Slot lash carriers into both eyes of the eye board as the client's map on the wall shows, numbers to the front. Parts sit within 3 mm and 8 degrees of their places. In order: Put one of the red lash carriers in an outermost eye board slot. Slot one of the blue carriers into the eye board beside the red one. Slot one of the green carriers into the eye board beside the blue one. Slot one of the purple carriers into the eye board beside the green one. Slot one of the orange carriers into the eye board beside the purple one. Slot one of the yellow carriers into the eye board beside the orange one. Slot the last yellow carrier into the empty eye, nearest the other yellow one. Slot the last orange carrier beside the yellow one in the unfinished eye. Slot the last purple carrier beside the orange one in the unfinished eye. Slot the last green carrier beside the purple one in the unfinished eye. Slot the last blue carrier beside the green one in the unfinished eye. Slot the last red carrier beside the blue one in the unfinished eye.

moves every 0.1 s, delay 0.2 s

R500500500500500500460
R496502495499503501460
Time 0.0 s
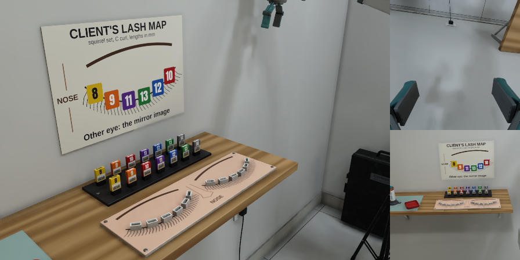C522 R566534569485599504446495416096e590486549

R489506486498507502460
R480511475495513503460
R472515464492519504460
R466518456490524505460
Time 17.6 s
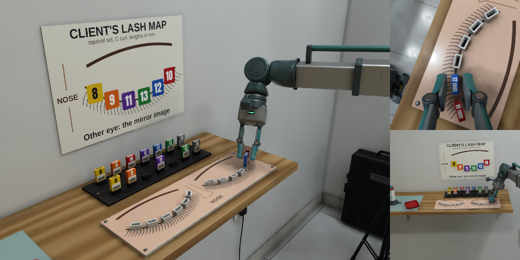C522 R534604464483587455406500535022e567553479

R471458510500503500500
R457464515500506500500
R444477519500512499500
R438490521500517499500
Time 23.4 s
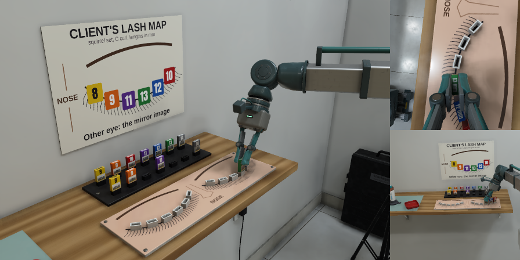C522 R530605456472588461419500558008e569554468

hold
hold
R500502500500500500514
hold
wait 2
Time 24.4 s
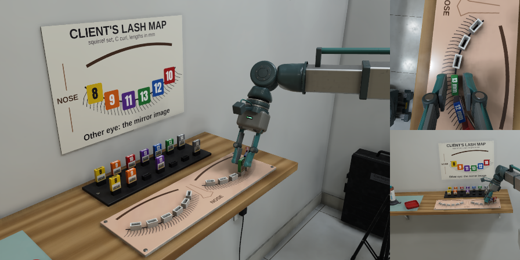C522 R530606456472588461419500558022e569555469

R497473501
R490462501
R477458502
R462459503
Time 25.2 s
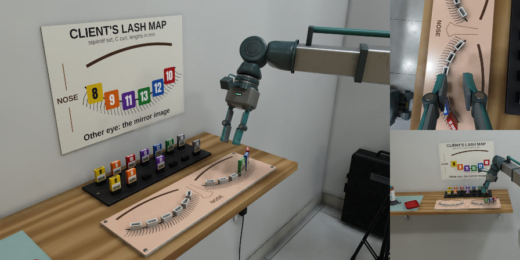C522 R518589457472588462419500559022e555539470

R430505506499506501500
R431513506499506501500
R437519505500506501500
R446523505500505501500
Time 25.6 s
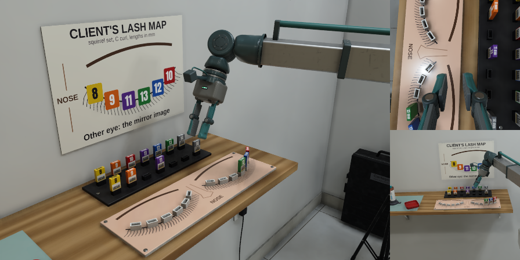C522 R496588459470588463423500563022e534539472

R459525504500504501500
R473524502
R485519501
hold
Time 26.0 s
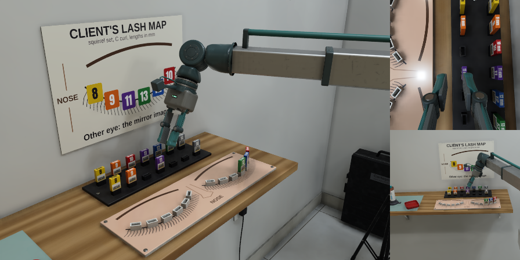C522 R479595460467587464426500567022e521546473

hold
hold
hold
hold
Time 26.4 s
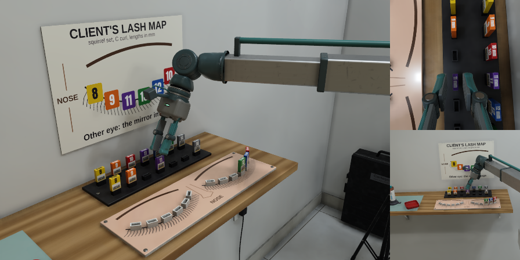C522 R476598460467587464427500568022e519549473

R500510500
R500518500
R499522499
R499518499
R500511500
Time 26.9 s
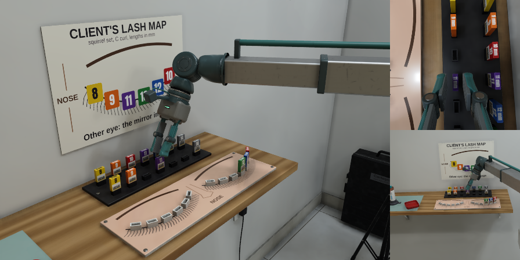C522 R476602460467587464427500568022e519552473

hold
hold
R500501500500500500478
hold
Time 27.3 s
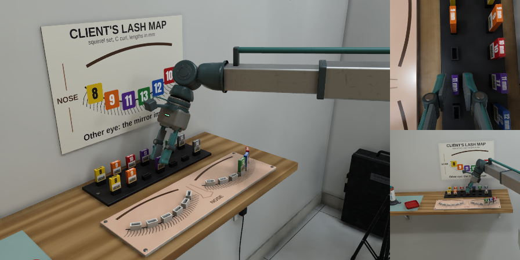C522 R476605460467587464427500568022e519555473

hold
hold
hold
hold
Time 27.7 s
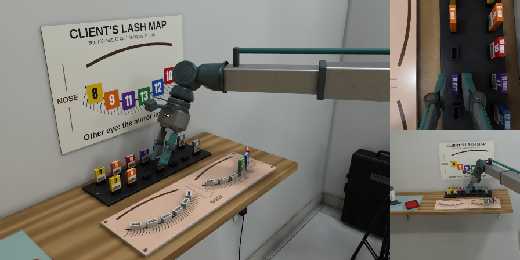C522 R476606460467587464427500568010e519555473

R500498500
R500490500
R502481500
R512474498500502500500
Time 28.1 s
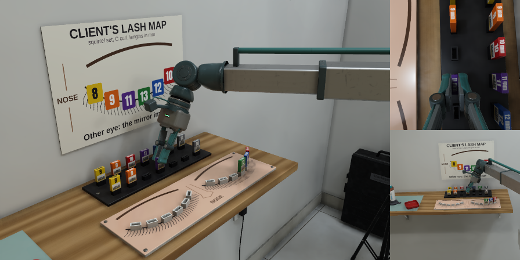C522 R476605460467587464427500568008e519554473

R526471495500503500500
R543475492500504500500
R556481490500505500500
R564490488500506500500
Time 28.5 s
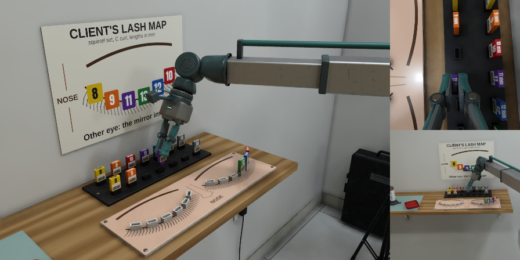C522 R481597459466587465428500569008e526547471

R567495487500507500500
R568500486500507500500
R567505486500506500500
R561510486
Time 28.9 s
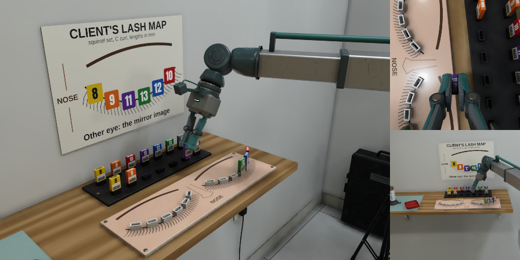C522 R501594456463587467433499574008e548545466

R552513487
R538515489500501499500
R526515492
R514511495
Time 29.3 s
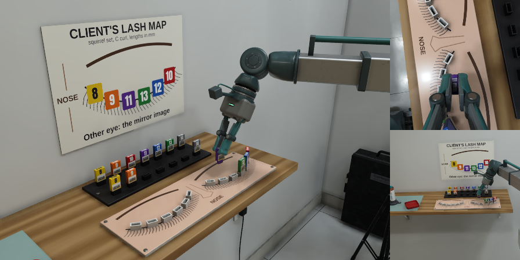C522 R520597451462587469436499577008e567548461

hold
hold
hold
hold
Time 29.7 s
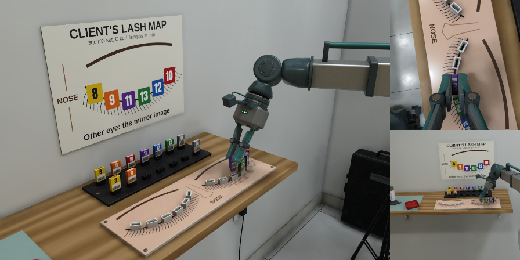C522 R525600450462587469436500577008e570550459

R500504500
R500509499
R500512499
R500512499
R500512500
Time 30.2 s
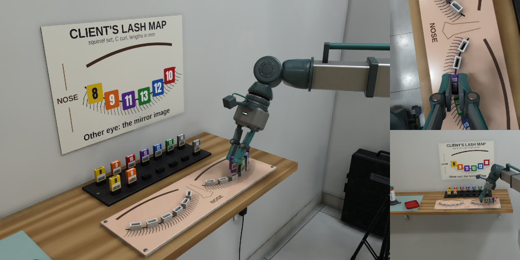C522 R525602450462587469436500577008e570552459

R500511500
hold
R500504500
hold
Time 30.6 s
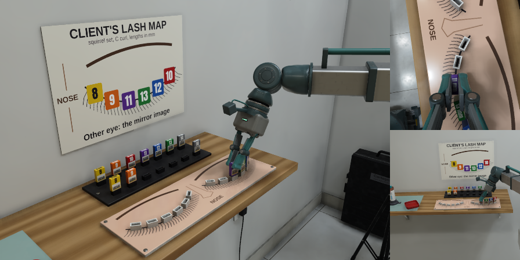C522 R525605450462587469436500577008e570555459

hold
R500502500500500500515
hold
hold
hold
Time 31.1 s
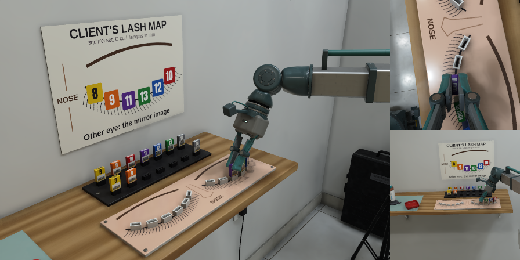C522 R525606450462587469436500577008e570555459

hold
hold
R500495500
R500486500
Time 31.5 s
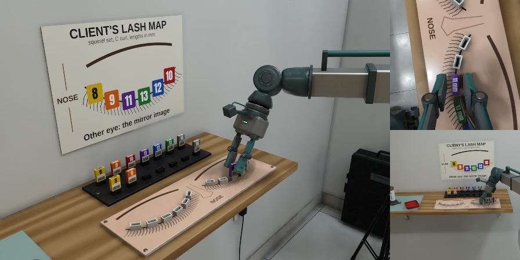C522 R525606450462587469436500577023e570555459

R496474500
R490464499
R477462498
R462464496
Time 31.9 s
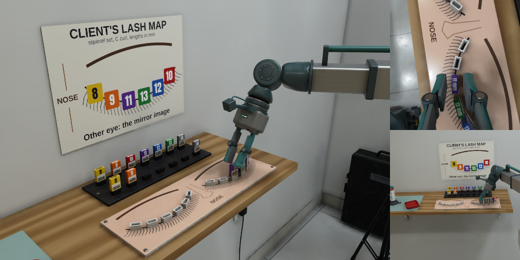C522 R524600450462587469436500577023e569550459

R449473495499499500500
R439481493499498500500
R435491493499496500500
R434497493500495501500
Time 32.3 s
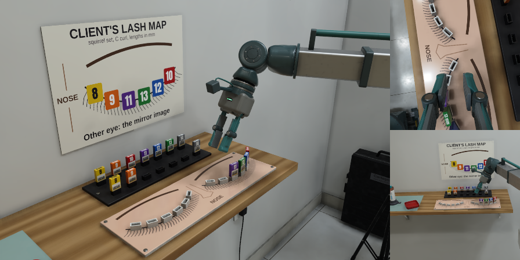C522 R510590448462587468436500577023e555541459

R434502493500495501500
R434506493500495501500
R434510494499496501500
R435513494499496501500
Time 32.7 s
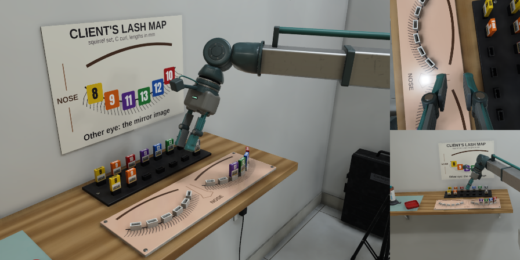C522 R489590446464587466432500573023e533541458

R439516493499496501500
R446517494500496501500
R456516495500497501500
R468515497
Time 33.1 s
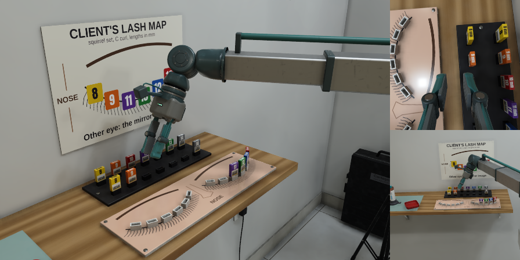C522 R469594443465586464428500570023e513545458

R480512498500498500500
R490508499500499500500
hold
hold
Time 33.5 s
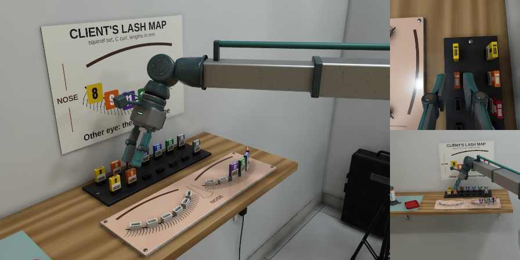C522 R460598443466586463427500568023e504549458

hold
R499509500
R499518500
R499521500
R500518500
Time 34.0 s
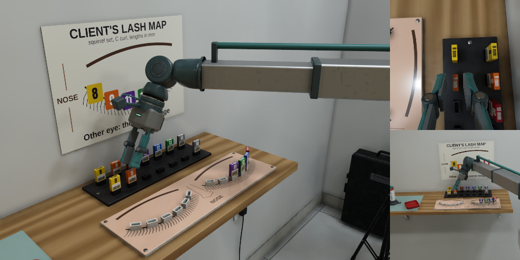C522 R460600443465586463427500568023e504551458

R500511500
hold
hold
R500500500500500500477
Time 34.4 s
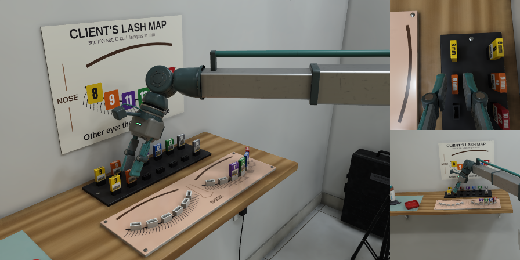C522 R460605443465586463427500568023e504555458

hold
hold
hold
hold
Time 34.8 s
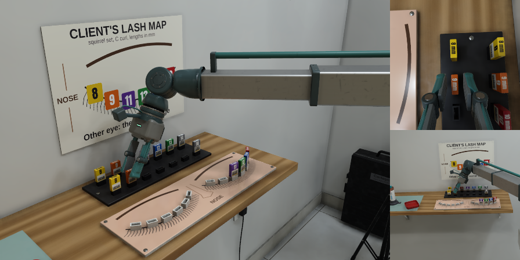C522 R460605443465586463427500568019e504555458

hold
R500499500
R500492500
R502483500
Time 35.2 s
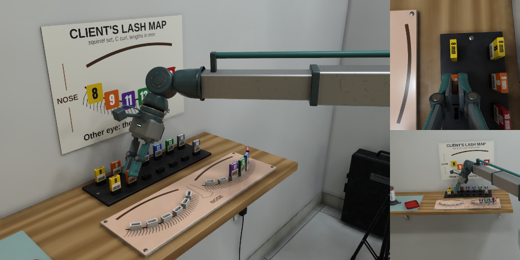C522 R460605443465586463427500568008e504555458

R512475500500503500500
R525472501500506500500
R541475501500510500500
R553481502500513500500
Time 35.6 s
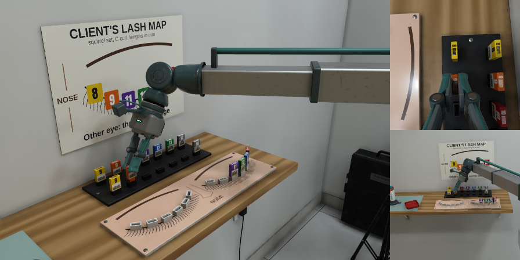C522 R462600443465586464428500569008e507550458

R562489502500515500500
R565494503500516500500
R567497503500516500500
R567500503500516500500
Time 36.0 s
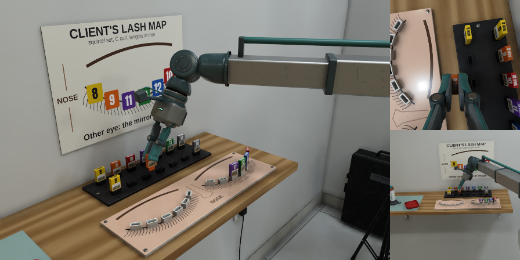C522 R478594443460586469438500579008e528545455

R567503503500515500500
R565506502500513500500
R559509502500509500500
R551512501
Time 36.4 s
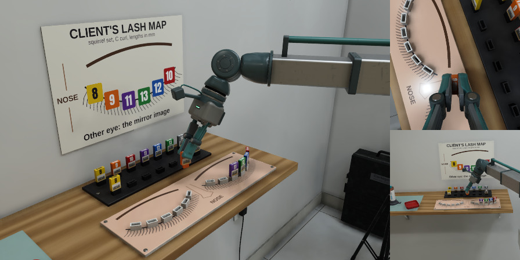C522 R500594444455586476453500588008e552546452

R538514501
R525515501
R514511501
hold
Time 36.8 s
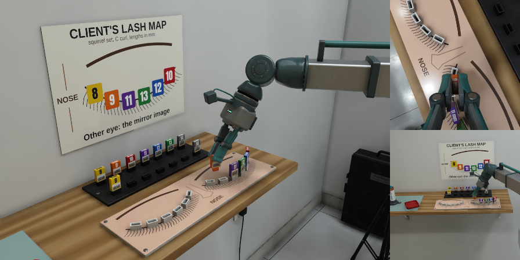C522 R515598445453586479458500591008e567549450

R502502500
hold
hold
R500505500
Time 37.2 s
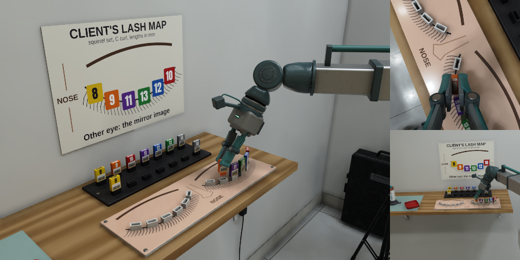C522 R518600445454586479458500591008e568551451

R501509500
R501512500
R500512500
R500512500
R500511500
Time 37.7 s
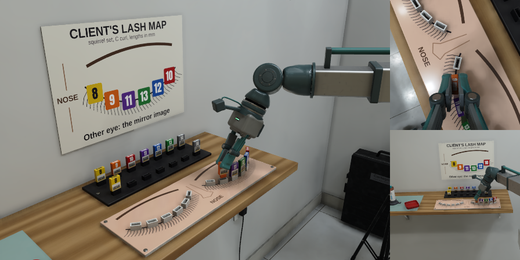C522 R518603445454586479458500591008e568553450

hold
hold
R500503500
hold
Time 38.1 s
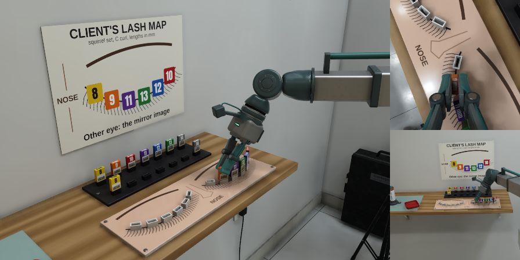C522 R518605445453586479458500591008e568555450

hold
R500503500500500499514
hold
hold
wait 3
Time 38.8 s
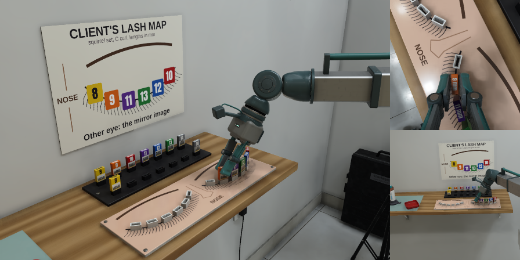C522 R518606445454586479458500591022e568556450

R500494500
R499484500
R492474499
R478468497
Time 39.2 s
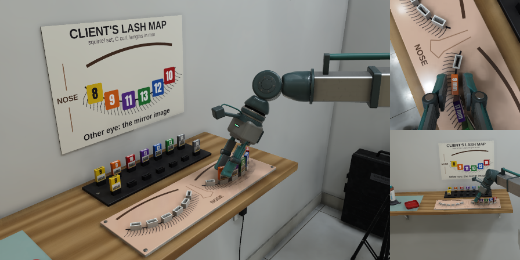C522 R518605445454586479458500591022e568554450

R461469494500499500500
R445475491500497500500
R434483489500493500500
R428490488500489501500
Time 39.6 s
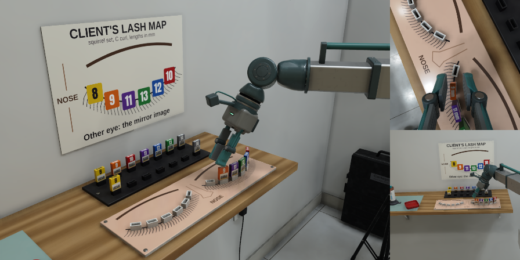C522 R510596444454586479458500591022e558546450

R426495488499486501500
R425499488499485501500
R426503487499484501500
R426507487500484500500
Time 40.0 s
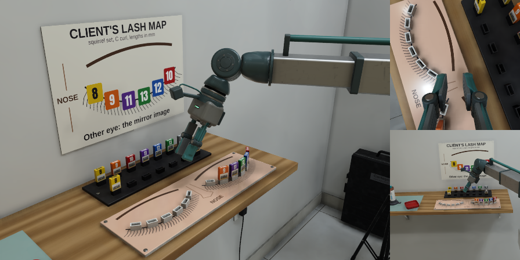C522 R488593440457586473447500585022e533544450

R430509488500485501500
R437510490500487500500
R449511492500489501500
R462512494500492501500
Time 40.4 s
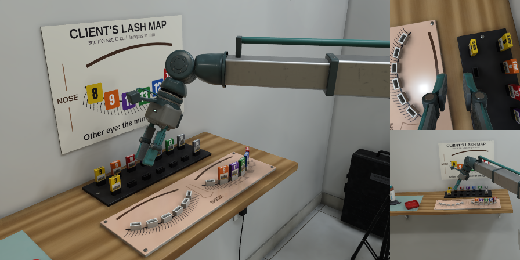C522 R465595436462586466433500575022e508546451

R476511496500495500500
hold
R495503499
hold
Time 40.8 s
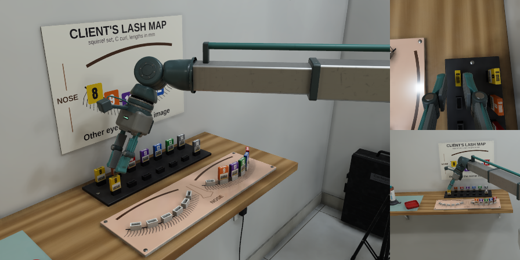C522 R452598434465586463427500569022e497549451

hold
R500510500
R500518500
R500522500
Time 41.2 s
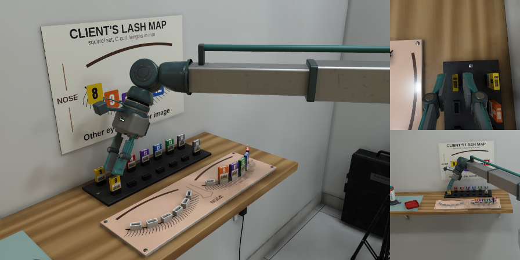C522 R452599434465586463427500568022e496550451

R499518500
R500511500
hold
hold
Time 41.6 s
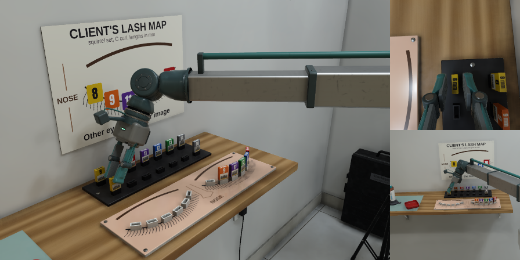C522 R452605434465586463427500568022e496555451

R500501500500500500478
hold
hold
hold
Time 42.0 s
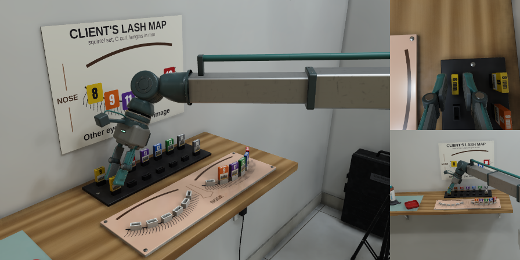C522 R452606434465586463427500568018e496556451

hold
hold
R500498500
R500491500
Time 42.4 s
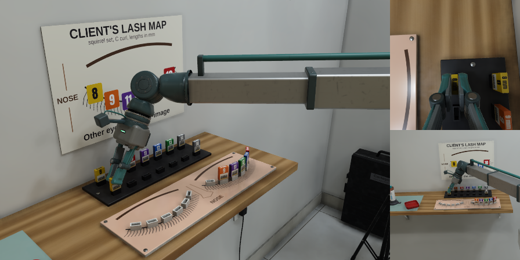C522 R452606434465586463427500568008e496556451

R502482500
R512475501500504500500
R525472503500510500500
R541475506500517501500
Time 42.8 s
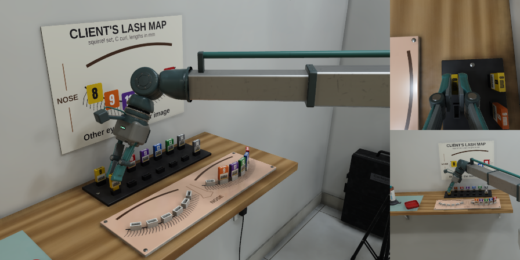C522 R452601434465586463428500569008e497552450

R554481508500522501500
R562489509500525500500
R565494509500526500500
R566497509500526500500
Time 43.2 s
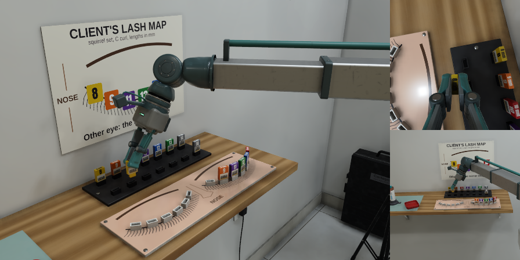C522 R467595436457586471444500583008e516546448

R567499509500526500500
R567503510500525500500
R566506510500523500500
R560509509500516500500
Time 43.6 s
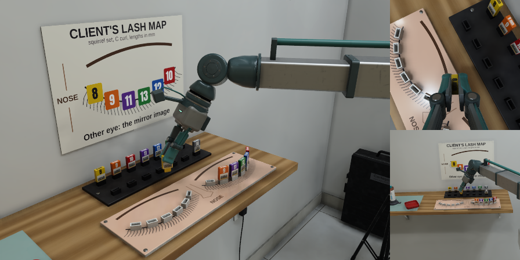C522 R489594439451586484469500595008e541546444

R551512507
R538514505
R525515503
R514511502
